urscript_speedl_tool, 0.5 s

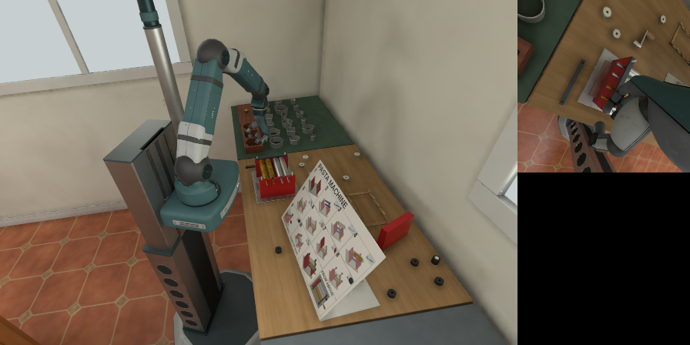R -83 683 1100, -67 74 -5, 73 64 -24, 10, tips 18 29 107, 17 65 108, 6 43 74. Base. Camera 865, -5 62 78, 100 8 0

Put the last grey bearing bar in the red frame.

speedl(in_tool([0.029, 0.014, 0.018, 0.02, 0.13, 0.67]), a=5)
rq_move(230)
set_thumb([0.000, 0.000, 0.000])
set_index([0.000, 0.000, 0.000])
set_middle([0.000, 0.000, 0.000])
set_base([0.000, 0.000, 0.000])
